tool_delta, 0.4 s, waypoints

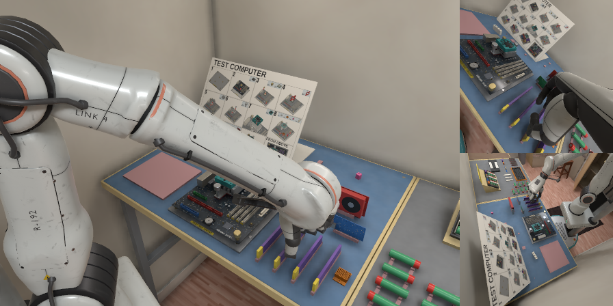R 122 605 533, -2 100 1, 32 0 95, 12, tips 24 43 155, 25 90 157, 9 62 106, -14 57 94, -30 55 85. Base. Camera 667, -2 56 83, 100 4 0

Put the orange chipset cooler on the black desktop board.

R361475505500498543501t500500500i500500500m500500500l500500500 B500500500
